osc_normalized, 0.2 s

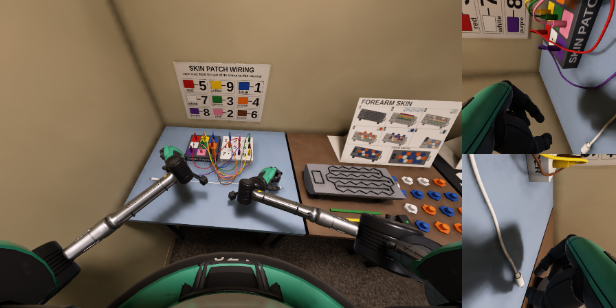R 409 -196 37, -4 -76 -65, 99 -9 5, 8, tips 15 31 124, 15 64 125, 6 43 74, -10 40 66, -22 39 59. L 465 267 104, 11 73 -68, -99 9 -6, 8, tips 15 -30 125, 15 -63 126, 6 -44 75, -10 -41 66, -21 -39 59. Base. Head 0 49. Camera 90 -1 618, 64 0 -77, 0 -100 0

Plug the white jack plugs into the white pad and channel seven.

[0.000, 0.000, 0.000, 0.000, 0.000, 0.000, 0.84, 0.000, 0.000, 0.000, 0.000, 0.000, 0.000, 0.000, 0.000, 0.000, 0.000, 0.000, 0.000, 0.000, 0.000, 0.000, -0.058, 0.244, -0.160, 0.026, -0.003, 0.007, 0.83, 0.000, 0.000, 0.000, 0.000, 0.000, 0.000, 0.000, 0.000, 0.000, 0.000, 0.000, 0.000, 0.000, 0.000, 0.000, 0.000, 0.000, 0.000, 0.000, 0.000]
